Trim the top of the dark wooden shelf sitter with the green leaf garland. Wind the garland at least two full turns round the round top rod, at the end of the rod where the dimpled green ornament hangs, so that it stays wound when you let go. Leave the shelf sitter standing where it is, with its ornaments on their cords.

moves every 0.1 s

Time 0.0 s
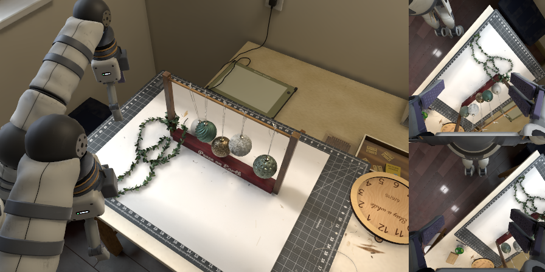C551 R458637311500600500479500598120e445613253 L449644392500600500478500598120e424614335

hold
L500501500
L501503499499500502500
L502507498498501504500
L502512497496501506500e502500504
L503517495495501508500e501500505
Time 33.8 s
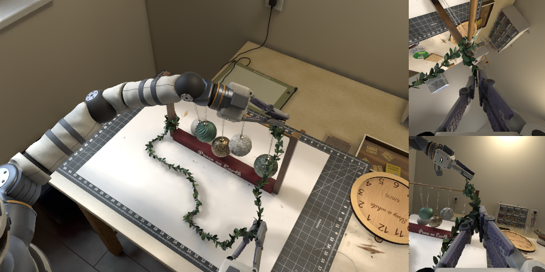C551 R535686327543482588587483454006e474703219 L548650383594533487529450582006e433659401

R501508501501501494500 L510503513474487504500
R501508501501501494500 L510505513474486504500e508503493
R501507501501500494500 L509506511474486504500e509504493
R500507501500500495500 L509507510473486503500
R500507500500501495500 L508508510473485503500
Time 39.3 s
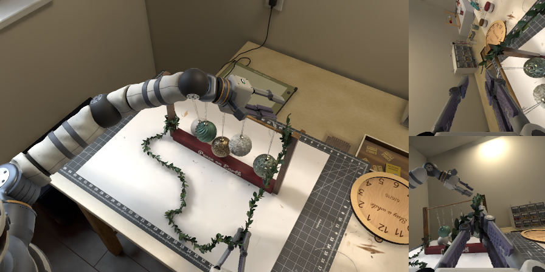C551 R526694327537459583593515466006e465721224 L546653397587547515456588481034e437659397

R497485501496503496500 L486495494531518502500
R497482502495504495500 L482495493538522503500e485501515
R497483502495504495500 L483497493539523503500
R498483503495504495500 L485499493539523503494
R498482503495503494500 L486498492539523502500
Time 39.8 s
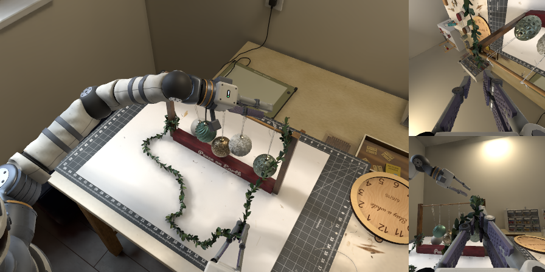C551 R525685328540463584591503458006e465720224 L538651393590542511460572557026e429659404

R498483504495503494500 L487501491539523502500
R499483504495503495500 L488503491539522501500e487503510
R500483504495503495500 L488505491538522500500e487505510
R500484504496503495500 L489506490538522500500e487504509
R500484505496503495500 L490507490539522499500e487502508
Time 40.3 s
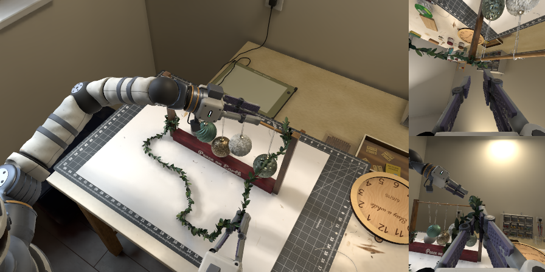C551 R524677330541467585588491454006e468717225 L531653388593538503492514599026e422659409

R500485505495503496500 L492509490539521499500e490501506
R500484506495503496500 L494509491540520498500e491500505
R500486506495503496500 L496511492540518498500e493501504
R500485506496502496500 L498512492541517498500e497502502
R501486506496502496500 L499514492541516498500
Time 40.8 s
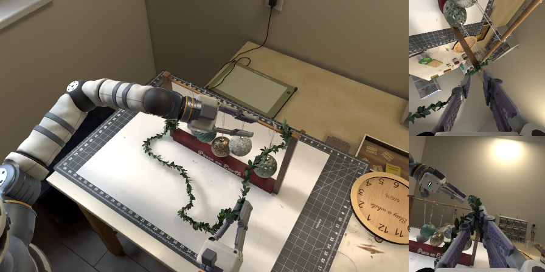C551 R524669333543471586585480451006e472711227 L529659383594535498523444579026e418660412

R502487507496502496500 L499518492541516498500
R502487507495502497500 L499518493541515498500
R502487507495502497500 L500519494542514498500
R502487507496502497500 L500518495542513498500
R502487508496502497500 L502518495543513499500e503502499
